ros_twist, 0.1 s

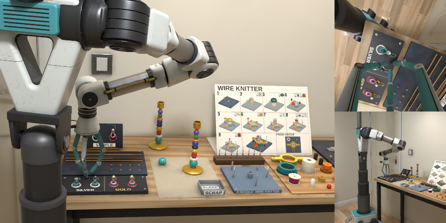R 306 -28 44, 0 0 -100, 100 9 0, 18, tips 0 -16 199, 13 8 200, -14 8 200. Base. Camera -911 -409 720, 94 9 -33, 12 -99 7

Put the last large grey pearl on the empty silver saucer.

twist: {linear: {x: -0.001, y: -0.003, z: -0.048}, angular: {x: 0.00, y: 0.00, z: 0.00}}
gripper: {position: 0.019}
thumb: {thumb_x: 0.000, thumb_y: 0.000, thumb_z: 0.000}
index: {index_x: 0.000, index_y: 0.000, index_z: 0.000}
middle: {middle_x: 0.000, middle_y: 0.000, middle_z: 0.000}
cmd_vel: {linear: {x: 0.000, y: 0.000}, angular: {z: 0.00}}
